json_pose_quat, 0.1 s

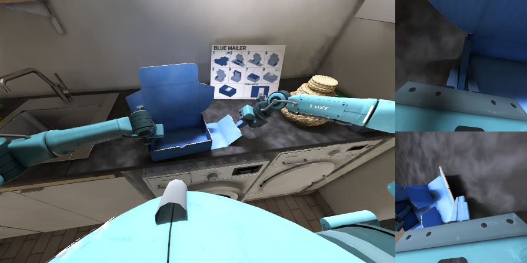R 512 -254 41, 29 44 -85, -7 -88 -48, 0. L 514 136 23, 48 10 -87, 5 -99 -9, 14. Base. Head -8 47. Camera 104 -12 477, 68 -9 -73, -14 -99 0
{"right": {"position": [0.512, -0.254, 0.041], "rotation": [0.240, -0.959, 0.068, -0.134], "gripper": 0.000}, "left": {"position": [0.514, 0.136, 0.023], "rotation": [0.051, -0.968, -0.014, -0.247], "gripper": 0.014}, "base": [0.000, 0.000, 0.000], "head": [-0.139, 0.822]}

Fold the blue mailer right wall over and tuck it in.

{"right": {"position": [0.513, -0.237, 0.039], "rotation": [0.289, -0.947, 0.073, -0.118]}, "left": {"position": [0.517, 0.138, 0.003], "rotation": [0.066, -0.963, -0.018, -0.260], "gripper": 0.012}, "head": [-0.142, 0.819]}
